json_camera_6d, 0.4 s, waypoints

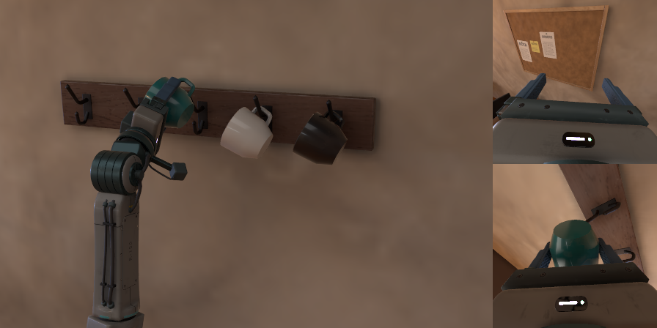R -145 -117 1210, 33 -63 70, -25 66 71, 82. L -1126 -19 1199, -5 -21 98, 100 3 6, 110. Camera 1917, -1 -96 -28
{"right": {"position": [-0.145, -0.117, 1.210], "rotation": [0.909, 0.413, -0.059, -0.252, 0.655, 0.712], "gripper": 0.082}, "left": {"position": [-1.126, -0.019, 1.199], "rotation": [0.042, -0.978, -0.206, 0.998, 0.031, 0.059], "gripper": 0.110}}

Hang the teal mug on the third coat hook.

{"right": {"position": [-0.142, -0.108, 1.219], "rotation": [0.908, 0.414, -0.059, -0.252, 0.654, 0.713], "gripper": 0.072}, "left": {"position": [-1.127, -0.019, 1.197], "rotation": [0.043, -0.977, -0.208, 0.998, 0.031, 0.059], "gripper": 0.110}}
